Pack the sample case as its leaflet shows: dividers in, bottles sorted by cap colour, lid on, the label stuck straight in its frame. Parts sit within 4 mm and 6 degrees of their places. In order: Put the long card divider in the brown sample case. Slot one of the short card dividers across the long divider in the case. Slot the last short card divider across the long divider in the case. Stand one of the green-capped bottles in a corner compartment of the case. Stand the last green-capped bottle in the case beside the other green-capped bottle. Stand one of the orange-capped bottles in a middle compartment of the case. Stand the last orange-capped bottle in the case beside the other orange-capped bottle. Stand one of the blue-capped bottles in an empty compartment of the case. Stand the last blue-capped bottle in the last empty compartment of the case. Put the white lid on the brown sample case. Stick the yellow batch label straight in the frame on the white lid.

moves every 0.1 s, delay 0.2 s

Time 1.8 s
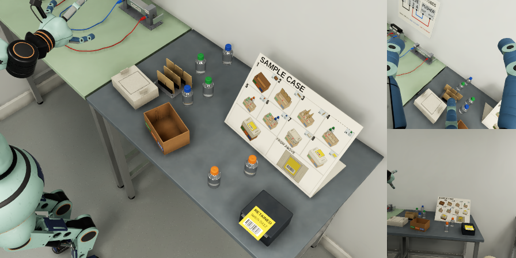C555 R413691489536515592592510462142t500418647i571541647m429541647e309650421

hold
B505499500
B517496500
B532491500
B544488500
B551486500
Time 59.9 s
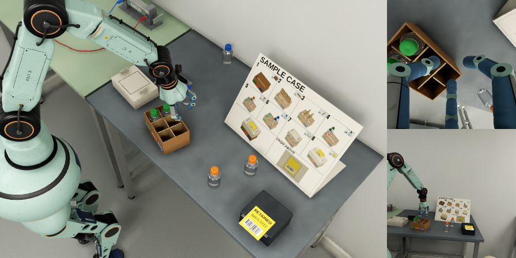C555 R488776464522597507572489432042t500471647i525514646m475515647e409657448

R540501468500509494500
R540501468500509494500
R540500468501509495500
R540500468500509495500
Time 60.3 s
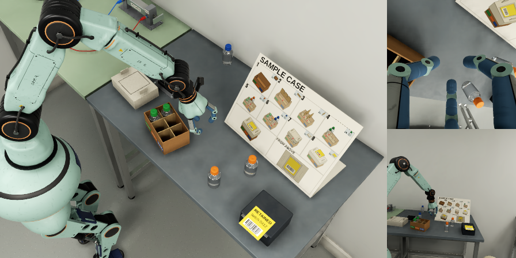C555 R509777448531595504560484421042t500471647i525514646m475515647e420664443

R540501468500509494500
R540501467500509494500
R538501468500509495500
R535501471500508495500
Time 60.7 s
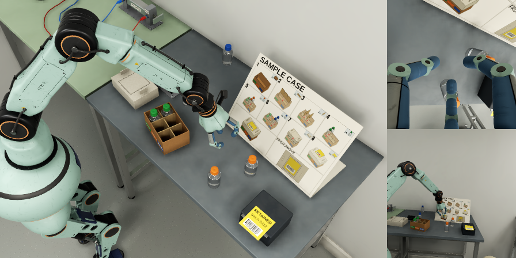C555 R524777436537593501549482415042t500471647i525514646m475515647e428669439

R530501477499506495500
R521500484499505497500
R513500490500503498500
R507500495
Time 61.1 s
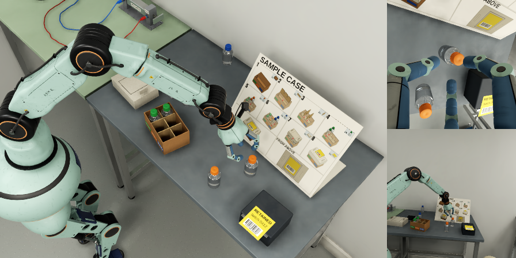C555 R539778424542591497538479410042t500471647i525514646m475515647e436677434

hold
hold
hold
R501501500
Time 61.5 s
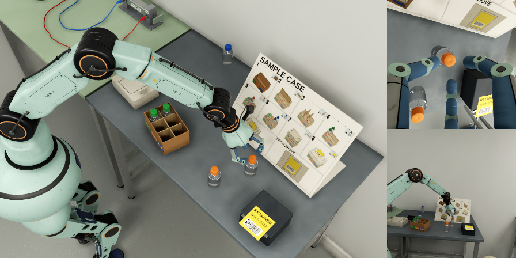C555 R542778422544590496536478409042t500471647i525514646m475515647e438679433

R502503500
R503505499
R505506499
R506508499
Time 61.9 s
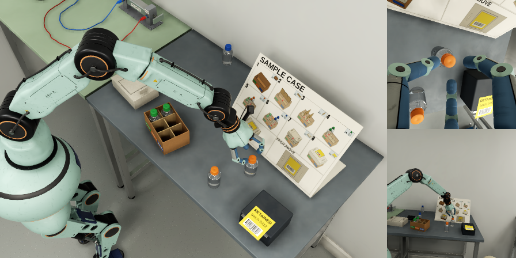C555 R542779422544590496536478409042t500471647i525514646m475515647e439680433

R505511500
R504512500
R503513500
R501512500
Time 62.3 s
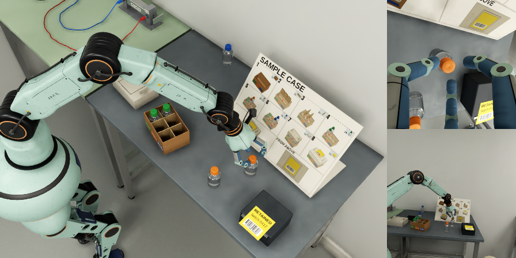C555 R544782422543590496536478409042t500471647i525514646m475515647e441683433

R500511500
R500508500
R500505500
R500502500
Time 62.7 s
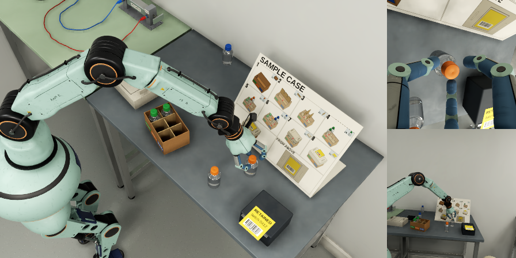C555 R545787422544590496536478409042t500471647i525514646m475515647e443685433

hold
Rt500507500i495497500m505497500
Rt500513500i490494500m510494500
Ri490494500m510494500
Rt500503499i496498499m504498499
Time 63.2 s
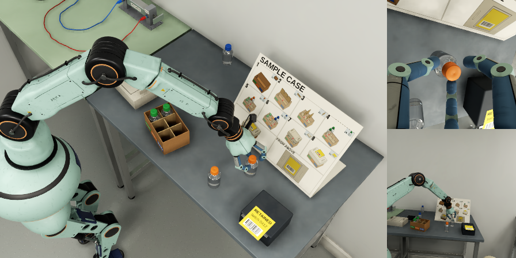C555 R545788422544590496536478409037t500474647i523513647m477514647e444686433

Rt500508496i490494495m510494495
Rt500514492i482490489m518489489
Rt500518491i479488487m520488488
Rt500516492i480489488
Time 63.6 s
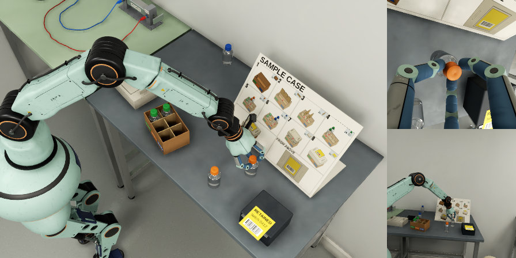C555 R545788422544590496536478409024t500481647i518510647m482511646e444686433

hold
Ri482490489m519488489
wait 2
R500497500
R499493501
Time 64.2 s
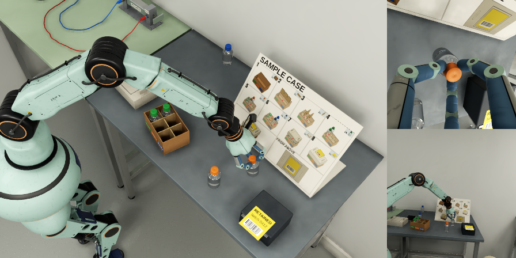C555 R545788422543590496536478409020t500483646i516509645m484510645e444686433

R494487503499499500500i483490491m518487489
R487482506499497501500
R478479511500495502500
R470478515500492503500
